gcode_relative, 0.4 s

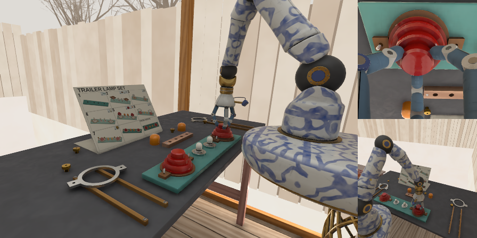R 387 -191 88, 1 -1 -100, 50 86 -1, 40, tips 0 -29 146, 24 14 146, -24 14 146. Base. Camera 86 665 319, 53 -82 -23, -83 -55 3

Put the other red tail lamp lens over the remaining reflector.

G91 G1 X0.0 Y-0.3 Z-8.1 A0.0 B0.0 C0.0 S25.6
